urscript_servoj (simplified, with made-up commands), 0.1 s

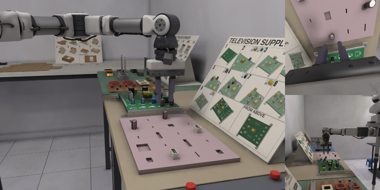R joints -64 92 91 101 88 89 41, 739 117 78, 0 0 -100, -98 -21 0, 29. Torso joints 615. Base. Camera 659 -623 279, 1 97 -25, 100 -1 0
servoj([-1.1126, 1.6014, 1.5818, 1.7649, 1.5433, 1.5524, 0.7102])
rq_move(187)
set_torso([0.615])
set_base([0.000, 0.000, 0.0000])

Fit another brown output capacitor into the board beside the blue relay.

servoj([-1.0936, 1.5833, 1.6038, 1.7752, 1.5633, 1.5326, 0.6818])
set_base([0.000, 0.000, 0.0001])
